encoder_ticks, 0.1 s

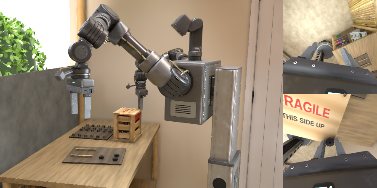R joints 111 50 -121 93 -75 13 92, 529 -435 207, 0 0 -100, 62 -78 0, 31. L joints 133 12 86 112 65 36 19, 279 610 383, -1 0 -100, 89 -46 -1, 80. Torso joints 777. Base. Camera -362 1524 618, 41 -90 -15, -91 -41 2
3313,2622,673,3105,1192,2193,3094,31,3566,2185,3029,3319,2788,2462,2268,80,777,0,0,2048

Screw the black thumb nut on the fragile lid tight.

3323,2618,654,3107,1204,2198,2820,43,3566,2185,3029,3319,2788,2462,2268,80,777,0,0,2048
